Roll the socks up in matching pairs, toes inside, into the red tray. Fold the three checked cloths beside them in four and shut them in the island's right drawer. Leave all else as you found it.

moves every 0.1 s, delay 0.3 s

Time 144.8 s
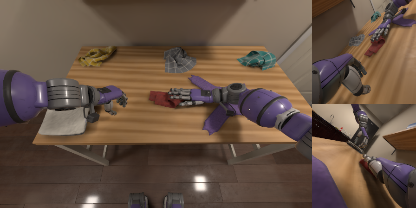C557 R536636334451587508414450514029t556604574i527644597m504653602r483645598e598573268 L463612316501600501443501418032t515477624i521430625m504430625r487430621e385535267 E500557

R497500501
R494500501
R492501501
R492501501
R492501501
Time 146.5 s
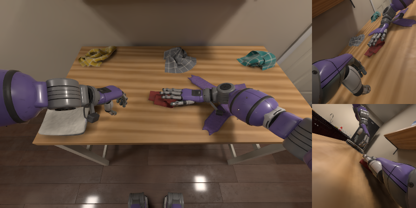C557 R526637336451587508414450514029t556604574i527644596m504653602r483645598e593575271 L463612316501600501443501418032t515477624i521430625m504430625r487430621e385535267 E500557

R493501501
R493501501
R492501502e497499504
R492500502e497499505
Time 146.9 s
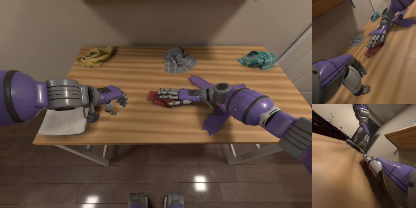C557 R523637336451587508414450514029t556604574i527644596m504653602r483645598e591576272 L463612316501600501443501418032t515477624i521430625m504430625r487430621e385535267 E500557

R493500501e497500503
Re497500501
hold
R500500501
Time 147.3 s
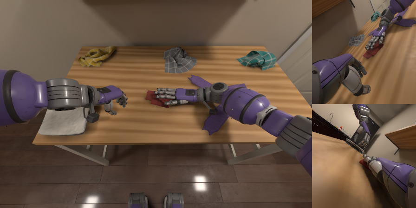C557 R519637337451587508414450514029t556604574i527644596m504653602r483645598e590575273 L463612316501600501443501418032t515477624i521430625m504430625r487430621e385535266 E500557

hold
hold
R500494500
R500487500
